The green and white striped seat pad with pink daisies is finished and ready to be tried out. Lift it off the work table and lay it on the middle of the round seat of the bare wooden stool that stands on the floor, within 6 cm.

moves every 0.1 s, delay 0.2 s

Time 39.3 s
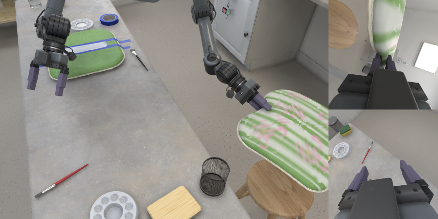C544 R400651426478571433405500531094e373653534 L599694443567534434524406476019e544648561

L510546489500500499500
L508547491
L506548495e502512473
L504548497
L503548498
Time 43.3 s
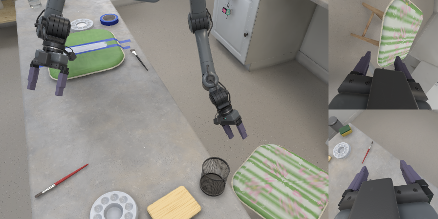C544 R399651426478571433405500531094e373653534 L584751458545577456555437446070e540654551

hold
hold
hold
hold
hold
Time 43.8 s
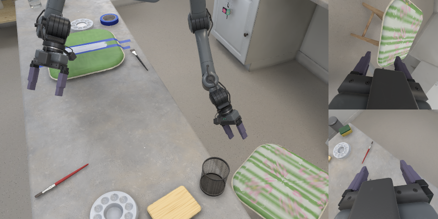C544 R399651426478571433405500531094e373653534 L584751458545577456555437446070e540654551

done
